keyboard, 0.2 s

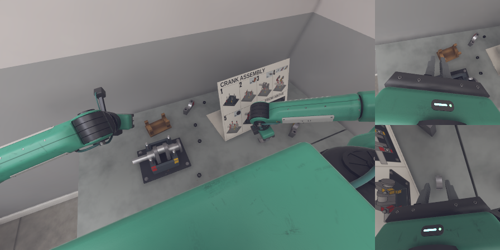R 367 622 391, 46 88 11, 21 1 -98, 40. L -237 467 371, 1 71 71, 100 1 -1, 14. Base. Head -22 54. Camera 684, 0 81 59, 100 0 0

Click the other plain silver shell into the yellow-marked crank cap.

R> f5 s1 e1
